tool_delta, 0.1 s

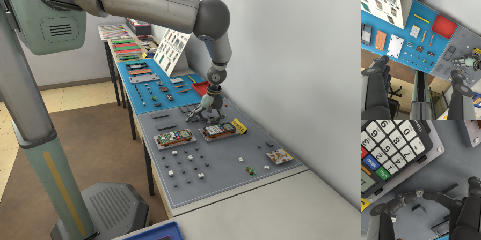R 132 553 804, -6 100 2, -98 -6 17, 10, tips 0 -17 129, 23 96 134, 0 11 130, -23 95 135. L -58 127 1158, 0 100 0, 65 0 -76, 126, tips 0 76 145, 23 -74 147, 0 -74 147, -23 -74 147. Base. Camera 557, 0 56 83, 100 0 0

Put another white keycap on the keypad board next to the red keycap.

R500501495500500499496t500501499i500498501m500497499r500503497 L500500500500500500500 B500500500
